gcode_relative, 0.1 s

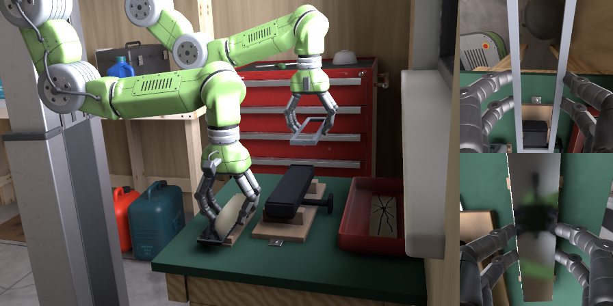R 356 -215 30, -1 0 -100, -99 16 1, 42, tips 18 -29 146, 18 29 146, -18 29 146, -18 -29 146. L 513 112 119, 0 0 -100, 99 -15 0, 53, tips 18 36 146, 18 -33 146, -18 -33 146, -18 36 146. Base. Camera 531 -1037 405, -19 94 -29, 98 18 -7

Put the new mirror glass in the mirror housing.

T1 G91 G1 X2.5 Y1.0 Z12.0 A0.0 B0.0 C0.0 S27.6
T1 M100 (thumb) 0.0 -1.5 0.2
T1 M100 (index) 0.0 1.1 0.1
T1 M100 (middle) 0.0 1.1 0.1
T2 G91 G1 X0.0 Y0.0 Z0.0 A0.0 B0.0 C0.0 S37.8
